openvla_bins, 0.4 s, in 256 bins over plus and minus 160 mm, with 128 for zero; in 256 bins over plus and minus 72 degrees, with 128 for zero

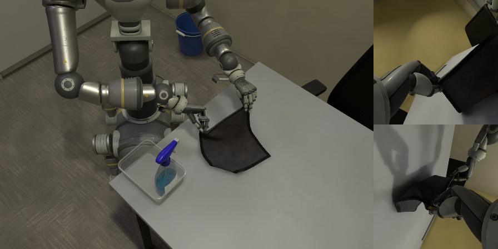R 61 18 1218, 41 91 2, 80 -38 46, 0, tips 14 36 105, 21 44 106, 5 40 105, -8 36 47, -18 35 43. L 236 -63 1292, 25 92 31, -36 -21 91, 0, tips 13 -33 105, 22 -41 105, 5 -38 106, -8 -36 47, -18 -35 43. Camera 1119, 2 -59 -80

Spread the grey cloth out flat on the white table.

107 127 180 120 127 117 0 128 128 128 128 128 128 128 128 128 128 128 128 128 128 128 108 126 179 126 129 127 0 128 128 128 128 128 128 128 128 128 128 128 128 128 128 128
